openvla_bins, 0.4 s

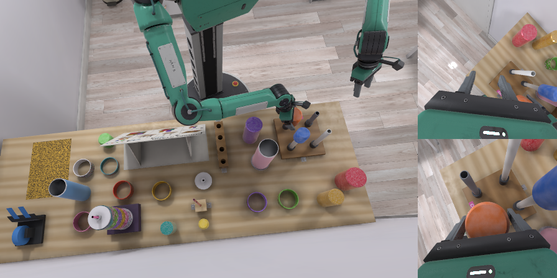R 385 -95 1147, 53 36 77, -19 93 -31, 92. L 601 -196 986, 29 59 76, -76 62 -19, 55. Base. Camera 1975, -4 -32 -95

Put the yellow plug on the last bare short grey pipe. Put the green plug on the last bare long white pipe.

121 117 92 129 129 132 213 128 128 128 128 128 128 127 128 128 128
